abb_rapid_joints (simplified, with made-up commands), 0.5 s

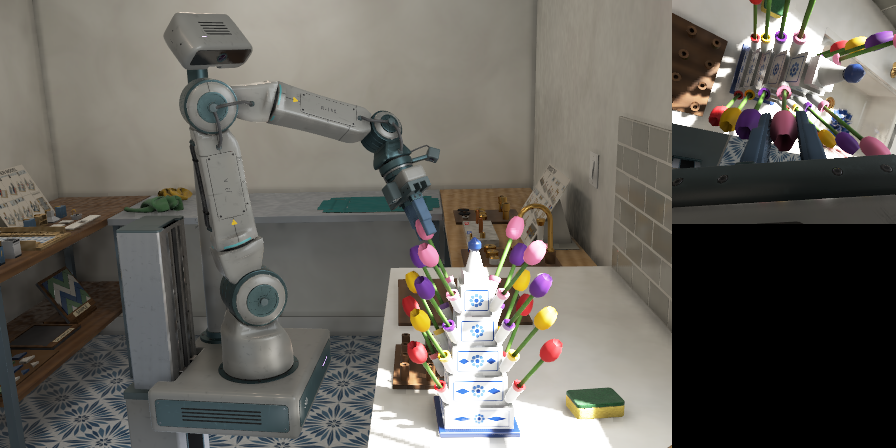R joints -35 -15 -6 123 -35 63 9, 404 57 1273, 42 -33 -85, 45 -74 51, 24. Torso joints 610. Base. Camera 477 -1297 1608, -18 96 -23, 98 17 -4
MoveAbsJ [-34.7,-14.9,-5.8,123.3,-35.2,62.8,8.9], v10, fine, tool0;
g_MoveTo 24.1;
Set_torso [609.8];
Set_base [0.0,0.0,0.0];

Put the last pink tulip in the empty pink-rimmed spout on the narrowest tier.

g_MoveTo 50.2;
